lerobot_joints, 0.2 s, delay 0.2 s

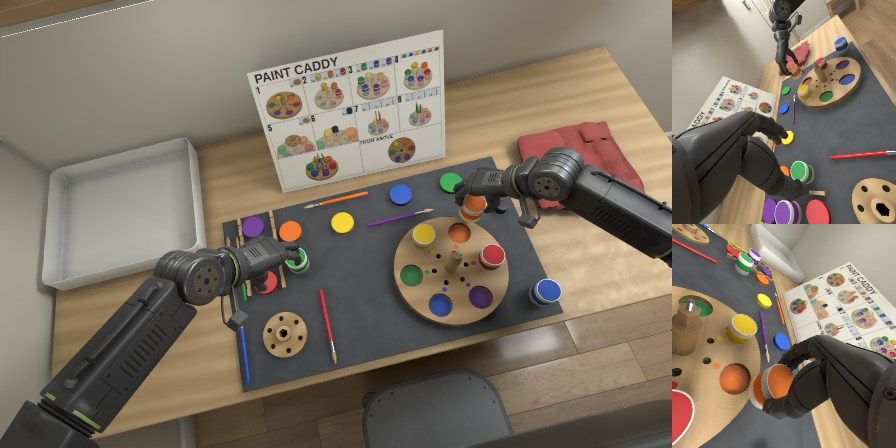R joints 31 40 -46 97 56 -56 -13, 513 -143 105, 1 -1 -100, 64 77 0, 41, tips 13 10 105, 20 64 105, 6 64 106, -9 35 48, -18 33 44. L joints 97 78 -118 115 104 -38 -36, 432 270 212, 0 0 -100, -50 87 0, 61, tips 13 -2 105, 20 -76 105, 6 -76 105, -8 -34 56, -18 -33 50. Torso joints 791. Base. Camera 195 154 894, 40 0 -91, -22 -97 -9
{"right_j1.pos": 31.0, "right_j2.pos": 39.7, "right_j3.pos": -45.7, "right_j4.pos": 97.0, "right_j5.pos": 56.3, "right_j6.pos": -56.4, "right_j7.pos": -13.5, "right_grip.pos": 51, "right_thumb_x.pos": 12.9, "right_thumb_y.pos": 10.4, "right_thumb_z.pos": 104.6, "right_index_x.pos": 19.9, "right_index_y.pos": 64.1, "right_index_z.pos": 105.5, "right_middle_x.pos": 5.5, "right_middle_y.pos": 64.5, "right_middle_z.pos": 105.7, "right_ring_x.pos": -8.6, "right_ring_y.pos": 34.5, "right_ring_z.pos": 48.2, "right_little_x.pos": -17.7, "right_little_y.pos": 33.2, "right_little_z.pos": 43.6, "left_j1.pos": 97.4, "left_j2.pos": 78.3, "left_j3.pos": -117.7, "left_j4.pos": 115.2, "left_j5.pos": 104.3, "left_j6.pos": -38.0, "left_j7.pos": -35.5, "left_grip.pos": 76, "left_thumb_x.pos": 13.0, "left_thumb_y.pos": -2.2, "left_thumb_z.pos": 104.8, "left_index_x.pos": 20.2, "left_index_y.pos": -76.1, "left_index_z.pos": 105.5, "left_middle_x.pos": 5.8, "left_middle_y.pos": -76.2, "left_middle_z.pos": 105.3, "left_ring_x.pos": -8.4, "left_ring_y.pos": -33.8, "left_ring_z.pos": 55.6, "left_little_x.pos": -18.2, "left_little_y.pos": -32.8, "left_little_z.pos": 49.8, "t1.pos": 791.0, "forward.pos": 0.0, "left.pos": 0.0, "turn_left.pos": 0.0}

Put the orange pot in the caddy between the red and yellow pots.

{"right_j1.pos": 27.8, "right_j2.pos": 38.9, "right_j3.pos": -48.7, "right_j4.pos": 101.2, "right_j5.pos": 50.2, "right_j6.pos": -54.6, "right_j7.pos": -7.4, "right_grip.pos": 33, "right_thumb_x.pos": 14.0, "right_thumb_y.pos": 29.4, "right_thumb_z.pos": 101.6, "right_index_x.pos": 18.8, "right_index_y.pos": 54.6, "right_index_z.pos": 104.3, "right_middle_x.pos": 5.3, "right_middle_y.pos": 54.0, "right_middle_z.pos": 103.1, "right_ring_x.pos": -8.8, "right_ring_y.pos": 34.7, "right_ring_z.pos": 48.1, "right_little_x.pos": -17.7, "right_little_y.pos": 34.2, "right_little_z.pos": 43.6, "left_j1.pos": 97.5, "left_j2.pos": 78.3, "left_j3.pos": -117.7, "left_j4.pos": 115.2, "left_j5.pos": 104.3, "left_j6.pos": -38.1, "left_j7.pos": -35.4, "left_grip.pos": 77, "left_thumb_x.pos": 13.1, "left_thumb_y.pos": -1.7, "left_thumb_z.pos": 104.7, "left_index_x.pos": 20.1, "left_index_y.pos": -76.2, "left_index_z.pos": 105.4, "left_middle_x.pos": 5.8, "left_middle_y.pos": -75.6, "left_middle_z.pos": 105.4, "left_ring_x.pos": -8.5, "left_ring_y.pos": -33.8, "left_ring_z.pos": 55.8, "left_little_x.pos": -17.7, "left_little_y.pos": -32.9, "left_little_z.pos": 49.0, "t1.pos": 790.2, "forward.pos": 0.0, "left.pos": 0.1, "turn_left.pos": 0.0}
